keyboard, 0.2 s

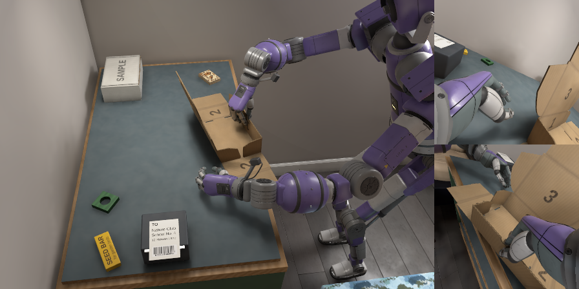R 102 868 1037, 18 98 6, -75 18 -64, 0, tips 19 39 124, 21 52 126, 3 47 122, -12 45 119. L -21 860 788, -22 44 87, 97 -1 25, 16, tips 15 -32 124, 21 -63 126, 4 -62 125, -12 -62 122. Base. Camera 1796, 0 69 72, 100 0 0

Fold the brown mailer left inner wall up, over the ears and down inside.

R> d1 w2 q1
